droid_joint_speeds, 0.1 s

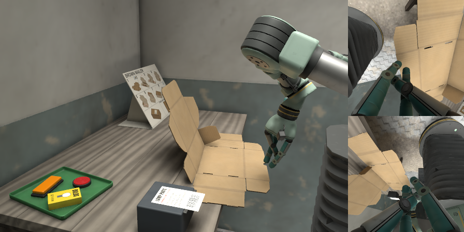R joints 90 80 -65 122 -95 104 43, 368 -304 1017, 11 46 -88, -88 46 12, 30, tips 0 34 130, 13 12 156, -15 8 156. L joints 116 10 -115 130 -118 80 130, 379 26 893, 26 4 -96, 79 57 24, 25, tips 0 -33 130, 13 -13 155, -9 -5 154. Torso joints 285. Base. Camera 277 908 1286, 42 -86 -29, -90 -44 0

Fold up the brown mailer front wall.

[0.00, 0.00, 0.00, -0.01, 0.00, 0.00, 0.00, 0.79, 0.000, 0.000, 0.000, 0.000, 0.000, 0.000, 0.000, 0.000, 0.000, -0.23, 0.99, -0.17, 0.04, 0.17, -0.13, 0.08, 0.82, 0.000, 0.000, 0.000, 0.000, 0.000, 0.000, 0.000, 0.000, 0.000, 0.000, 0.000, 0.000, 0.00]
